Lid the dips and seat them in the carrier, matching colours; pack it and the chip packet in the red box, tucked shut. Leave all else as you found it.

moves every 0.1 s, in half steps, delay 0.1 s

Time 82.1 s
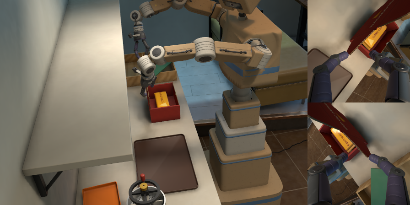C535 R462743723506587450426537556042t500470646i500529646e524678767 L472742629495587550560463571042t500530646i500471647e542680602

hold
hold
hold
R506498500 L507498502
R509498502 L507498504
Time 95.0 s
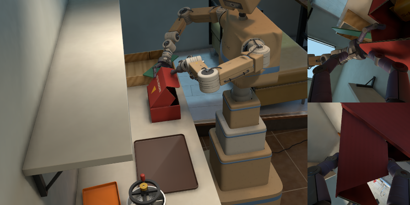C535 R487771702473545415579561507069t500458646i500544646e536719805 L511754696463549579425534444041t500528646i500471647e545713585

R504496499502500500500t500503500i500499501 L487530499506480509500e507552502
L484528500506480509500t500505501
Rt500502500i500499501 L481524499504482507500
Rt500504500i500496500 L479522497503486505500
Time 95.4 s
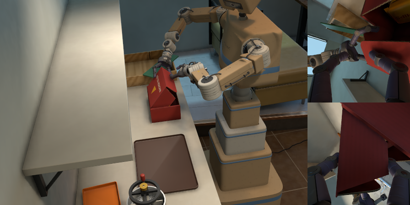C535 R487771702473546416579561507072t500457646i500546647e535718805 L507760697450543575430532436042t500529646i500471647e546722587

Rt500508499i500490499 L479518497503490505500t500505501
Rt500512499i500484499 L481512497
Rt500513498i500485499 L484508496
Rt500509499i500492500 L486504495t500506501
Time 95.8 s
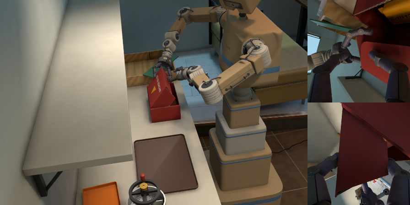C535 R487771702473546416579561507068t500457646i500542646e535718805 L503763697445540573433531433042t500529646i500471647e547726588

Rt500504500i500498501 L491502496
R504500499t500501500i500501500
R506500500t500498500i500503500 L501496498t500506501
R506500500502498500500t500501500i500501500 L507492496t500506501
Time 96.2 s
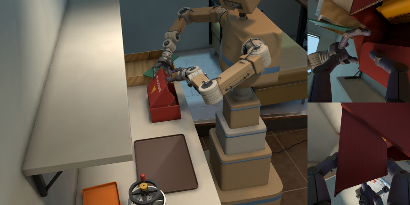C535 R487771702473546415579560507071t500455646i500543646e536718805 L502764696445540573433531432043t500530646i500471647e547727588

R504500501502496500500t500499500i500503500 L512488497
R504500501504494501500t500499500i500504500 L512486497
R507500502504494501500t500494500i500507500 L510486498500500500500
R507500502504496501500t500494500 L505488497
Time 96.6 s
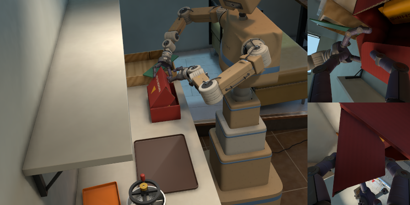C535 R488772702475548416579561511079t500451646i500547646e535718805 L505762697445540573433532433044t500532646i500471647e547726588

R504500501504496499500 L503492497498500500500t500503501
R504498499502498500500
hold
Rt500502499 Lt500502500
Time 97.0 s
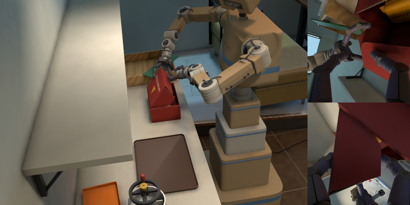C535 R489772703477549416579560514089t500445646i500551646e535717805 L505761696445541573433531432045t500532647i500471647e546725588

hold
Rt500503500 Lt500502500
R501496498 Lt500502500
R501496498 Lt500502500
Rt500503500
Lt500501500
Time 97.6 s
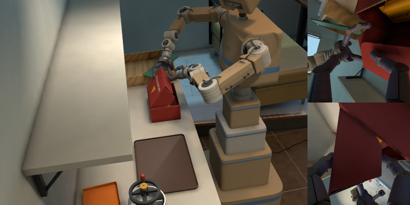C535 R488772702477549416579560514088t500447646i500551646e535717805 L505761696445541573433531432044t500531646i500471647e546725588

Rt500503500
Rt500503501
R504498499502498500500t500500501i500503500
R506496500503496495500 Lt500502501
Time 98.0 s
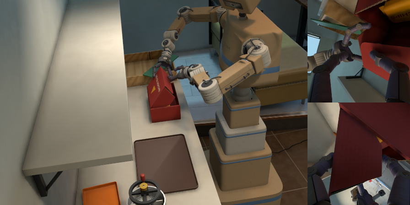C535 R488772702477550416579560514088t500447646i500552646e535717805 L505761696445541573433531432043t500530646i500471647e546725587

R506494500506492490500t500497500i500505500
R505494503511486487500t500497500i500504500 L504500499
R504492507515480486500t500496500i500505500
R501492512519472487500t500496500 L504502499
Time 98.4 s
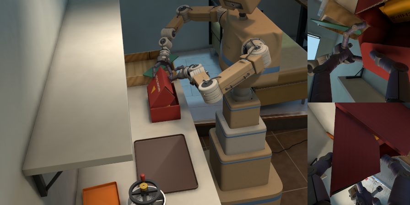C535 R489771704490557418582551526098t500442646i500557646e532712802 L505761696445541573433531432043t500530646i500471647e546725587

R499490513522464488500 L504502501
R495488514522460488500 L504502501
R493490512523462492500 L506502499
R494492508520466497500 L508504498
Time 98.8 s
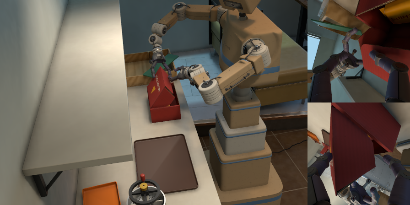C535 R489770707516569429574539555104t500438646i500559646e524703788 L506762697445541573433531432043t500530646i500471647e547726588

R498496507515470502500 L508508500502498500500
R503500505513474509500 L511516501
R507506502512478514500 L515522500
R509510502511480518500t500502500 L515526500
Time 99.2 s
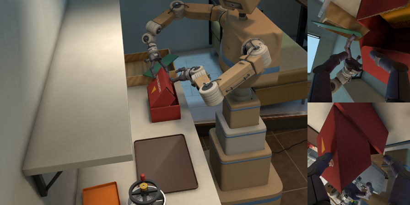C535 R488771709525576440560536571104t500438646i500559646e521697778 L508766697445541573434532432043t500530646i500471647e548730588

R509510504509482518500 L515528500t500502500
R509510502510484516500 L513526501
R506508500510484514500t500503501 L511524501t500502500
R506508500507484513500 L510524500e505514503
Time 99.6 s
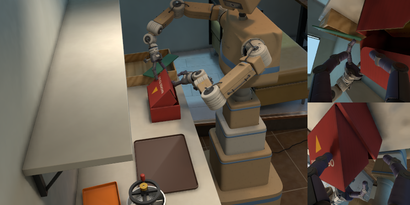C535 R489773710522583448546538580104t500439646i500559646e521693776 L510772697445541573434532432043t500530646i500471647e550735588

R507508502507486511500t500503501 L508524500
R506508500507486511500t500503501 L504518499
R506508500507488511500 L504512499
R506510500507488513500t500503501 L504508499
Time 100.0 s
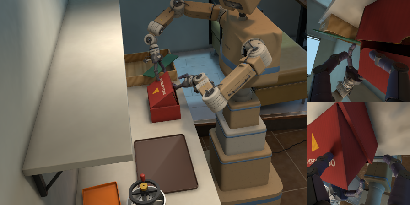C535 R489775711520586454535538586103t500439646i500559646e521692774 L511776697445541573434532432042t500529646i500471647e552738589

R506512500507488513500 L506502500
R508512500508488515500t500504500 L508498500
R508512500510490514500e500486484 L514494497t500503501
R506512500510490516500 L523490492
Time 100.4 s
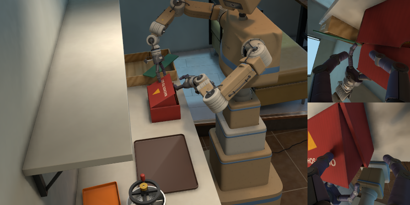C535 R489778711514590460525536590102t500440646i500559646e521689773 L513777697445541573434532432043t500530646i500471647e552739588

R506512499510490516500t500504501 L528486487
R506512499510490516500e498502490 L529486483t500499500
R506512500511490518500e497508495 L524486471498502500500
R504512501511492518500e498502492 L522484455498506499500
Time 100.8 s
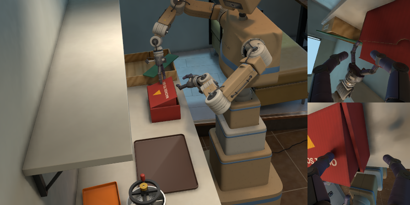C535 R489780711506594466515533593101t500441646i500559646e521688772 L518775694445541573434532432045t500532647i500471647e554739585

R504510501511492518500 L519484437497508497500
R504510499511492520500 L518482421497510495500
R504510499511494520500 L518482415497514495500
R504512499509496518500t500502500 L517484411496514493500e554432427
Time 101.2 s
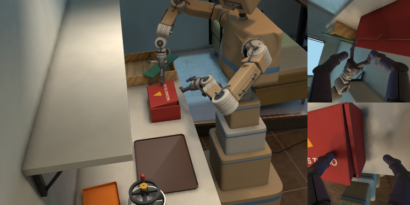C535 R489782711493596473505527596100t500442646i500559646e521687771 L522771677452544576430532436044t500531647i500471647e563727568

R504512501506496517500 L515484412496514493500e558432436
R504514501504498517500t500501500 L513484420496514493500
R505514503502498518500 L512486431497512495500
R504514501500500516500t500500501 L507492453497508497500
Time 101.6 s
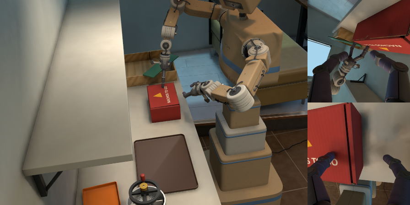C535 R489785711481595476500524597100t500442646i500559646e521687770 L525768659461548578426534442044t500531647i500471647e576715556

R502510501499500513500e498516507 L505494470500506498500
R502506501t500499500e498516507
R502504501500500502500 L501496498
hold
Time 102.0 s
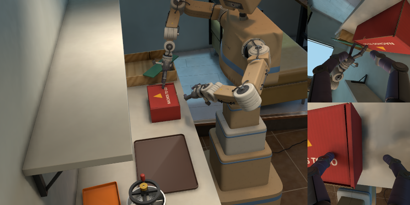C535 R489786712475594475498526597102t500440646i500559646e521689772 L526768655464549579425535444044t500531647i500471647e580714554

hold
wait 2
L499498504
hold
L500498502
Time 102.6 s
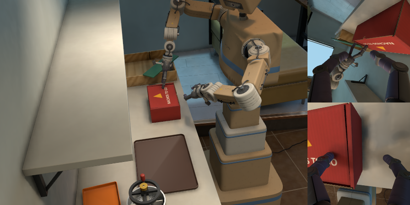C535 R489786711475593475498526597102t500441646i500559646e521689772 L526768655464549579425535444044t500531647i500471647e579714555

hold
hold
R502492501t500503500i500497500 L501494496t500501500i500498500
R503484503t500506500i500495500 L498490490498502499500t500513500i500486500
R501472504t500505500i500494500 L496482483t500520500i500479500
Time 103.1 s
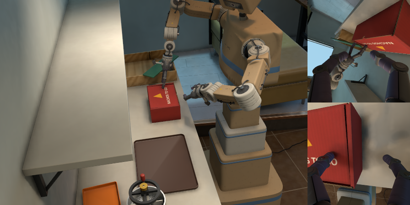C535 R489785712475594475498525597096t500443646i500556646e521688772 L525767654464550579424535444050t500534647i500467647e580713554

R500462508t500503500i500494500 L494476475498502499500
R501454522 L492472467500504498500t500509499
R500452541t500501500 L489472464499506496500
R497448561t500502500 L487470464497506497500
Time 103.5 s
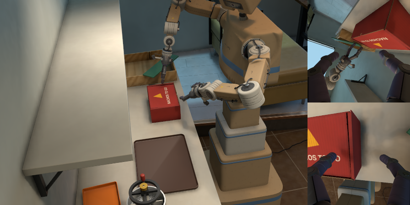C535 R489776716475594475498525597088t500446646i500551646e524682778 L523762646467551580424536446084t500551646i500450647e584709552

R495446578t500501500i500499500 L487470464497504497500
R494446584t500505500i500489500 L490472467498504499500
R495450580t500501500i500499500e535492566 L491476471498504499500
R498460565t500501500i500502500 L492482477
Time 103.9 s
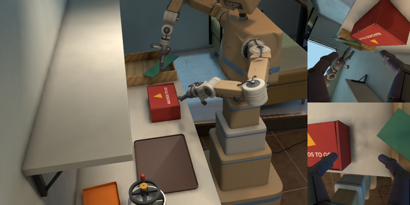C535 R487765733475594475498525597079t500450646i500545646e532678793 L520757639471553580423536448085t500551646i500450647e587706551

R499474544 L497488486500502498500
R500486523 L499492494500502500500
hold
hold
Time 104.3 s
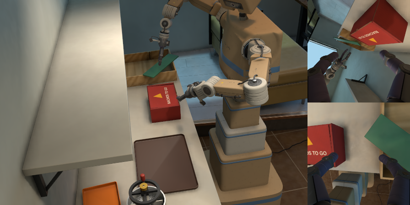C535 R487762739475594475498525597084t500449646i500550646e535677798 L519755637472553580422536449085t500551646i500450647e587705551

hold
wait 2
R503498503
hold
hold
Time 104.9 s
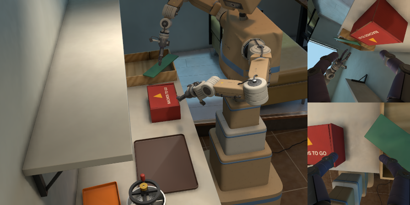C535 R487762739475594476498525597084t500449646i500550646e535677798 L519755637472553580422536449085t500551646i500450647e587705551

hold
hold
hold
hold
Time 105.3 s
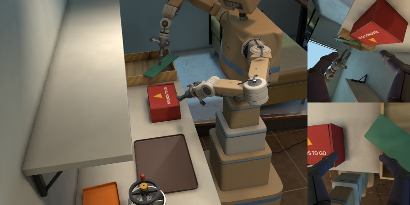C535 R487762739475594476498525597084t500449646i500550646e535677798 L519755637472553580422536449085t500551646i500450647e587705551

hold
hold
hold
hold
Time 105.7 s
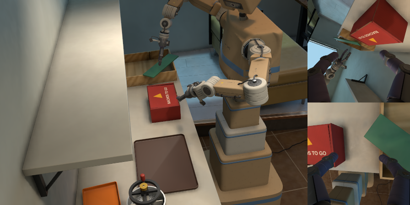C535 R487762739475594476498525597084t500449646i500550646e535677798 L519755637472553580422536449085t500551646i500450647e587705551

done
